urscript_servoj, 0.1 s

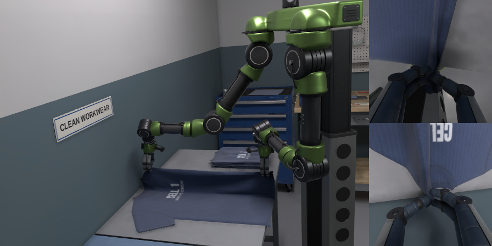R joints 19 30 64 -32 -93 -83, 620 -449 120, 15 9 -98, 43 89 15, 0, tips 0 -7 142, 12 7 144, -12 7 144. L joints -83 -7 112 19 -76 146, 97 -160 120, 3 7 -100, -45 -89 -7, 0, tips 0 7 142, 12 -9 144, -12 -8 144. Torso joints 727. Base. Camera 707 1365 805, -16 -96 -25, -98 18 -9
servoj([0.3319, 0.5257, 1.1220, -0.5589, -1.6226, -1.4441]) # right
rq_move(255) # right
set_thumb([0.000, -0.007, 0.142]) # right
set_index([0.012, 0.007, 0.144]) # right
set_middle([-0.012, 0.007, 0.144]) # right
servoj([-1.4541, -0.1162, 1.9609, 0.3392, -1.3182, 2.5556]) # left
rq_move(255) # left
set_thumb([0.000, 0.007, 0.142]) # left
set_index([0.012, -0.009, 0.144]) # left
set_middle([-0.012, -0.008, 0.144]) # left
set_torso([0.727])
set_base([0.000, 0.000, 0.0000])

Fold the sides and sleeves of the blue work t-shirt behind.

servoj([0.3113, 0.5278, 1.1700, -0.5323, -1.6669, -1.4438]) # right
set_thumb([0.000, 0.015, 0.128]) # right
set_index([0.012, -0.010, 0.135]) # right
set_middle([-0.012, -0.012, 0.135]) # right
servoj([-1.4320, -0.1382, 2.0374, 0.3336, -1.3919, 2.5551]) # left
set_thumb([0.000, -0.016, 0.128]) # left
set_index([0.012, 0.010, 0.135]) # left
set_middle([-0.012, 0.010, 0.135]) # left
